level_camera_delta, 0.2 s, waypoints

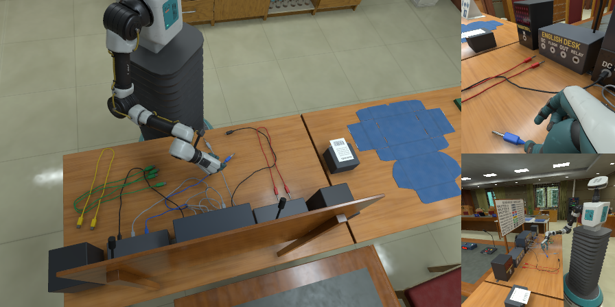R 53 1162 546, 42 79 45, 73 0 -69, 14, tips 15 26 124, 15 68 126, 6 43 74, -10 40 66, -21 39 60. Base. Camera 1231, 7 89 45, 100 -8 0

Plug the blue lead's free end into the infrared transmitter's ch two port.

R522522524499500499501t500500500i500500500m500500500r500500499l500500500 B500500500
